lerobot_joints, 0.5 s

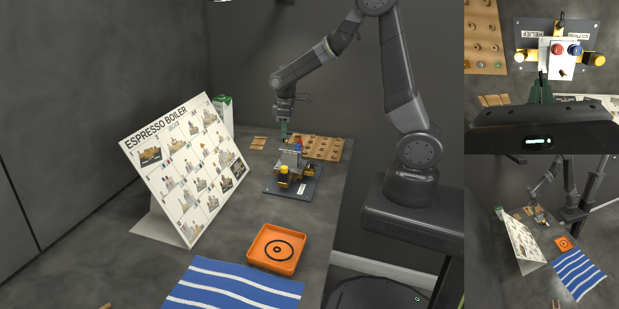R joints -2 30 95 0 55 167, 502 -48 161, 0 0 -100, -26 97 1, 4. Torso joints 480. Base. Camera 83 992 664, 47 -75 -46, -86 -51 -4
{"j1.pos": -2.1, "j2.pos": 30.3, "j3.pos": 94.8, "j4.pos": 0.3, "j5.pos": 55.1, "j6.pos": 166.9, "grip.pos": 4, "t1.pos": 479.9, "forward.pos": 0.0, "left.pos": 0.0, "turn_left.pos": 0.0}

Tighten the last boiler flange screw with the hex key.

{"j1.pos": -2.2, "j2.pos": 30.4, "j3.pos": 94.6, "j4.pos": 0.0, "j5.pos": 55.3, "j6.pos": 101.7, "grip.pos": 0, "t1.pos": 479.9, "forward.pos": 0.0, "left.pos": 0.0, "turn_left.pos": 0.0}
